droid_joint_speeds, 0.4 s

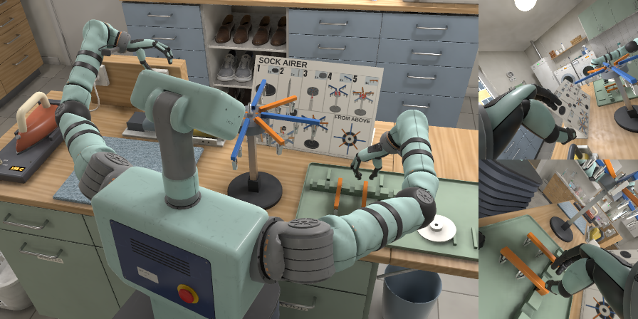R joints 68 45 -46 56 142 -109 -47, 561 -215 974, -1 1 -100, -23 97 1, 20, tips 12 23 104, 20 56 105, 5 55 105. L joints 57 75 -13 56 164 -110 -5, 516 427 1215, 4 -54 -84, -64 64 -43, 48, tips 13 -9 104, 18 -70 105, 3 -70 105. Torso joints 281. Base. Camera -454 -434 1879, 65 41 -64, 48 -87 -7

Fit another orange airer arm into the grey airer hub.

[-0.02, -0.02, 0.01, -0.04, -0.03, 0.00, -0.07, 0.76, 0.000, 0.000, 0.000, 0.000, 0.000, 0.000, 0.000, 0.000, 0.000, 0.00, 0.00, 0.00, 0.00, 0.00, 0.00, 0.00, 0.41, 0.000, 0.000, 0.000, 0.000, 0.000, 0.000, 0.000, 0.000, 0.000, 0.000, 0.000, 0.000, 0.000]
